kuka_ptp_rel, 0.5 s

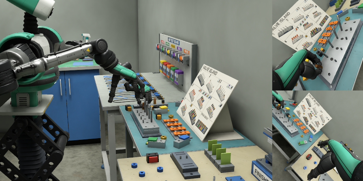R joints 123 95 -109 129 85 -64 16, 407 -304 253, 1 -1 -100, 94 35 1, 96, tips 15 -12 123, 23 106 124, 6 106 125, -10 40 66, -21 39 60. L joints 71 63 -86 105 59 -41 27, 518 216 61, 3 -1 -100, -91 42 -3, 6, tips 16 -35 124, 24 -55 125, 6 -56 125, -10 -43 56, -22 -42 51. Torso joints 321. Base. Camera 361 -1492 582, 7 97 -25, 100 -8 -2

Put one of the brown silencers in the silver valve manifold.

R: PTP_REL {A1 0.01, A2 0.05, A3 0.02, A4 0.03, A5 0.01, A6 -0.02, A7 -0.02}
L: PTP_REL {A1 0.00, A2 0.02, A3 0.01, A4 0.05, A5 -0.03, A6 -0.02, A7 0.04}
L: GRIP(12.6)
L: SET_thumb({thumb_x -0.8, thumb_y 15.3, thumb_z 4.4})
L: SET_index({index_x 1.6, index_y -10.0, index_z 2.6})
L: SET_middle({middle_x 0.2, middle_y -10.2, middle_z 3.2})
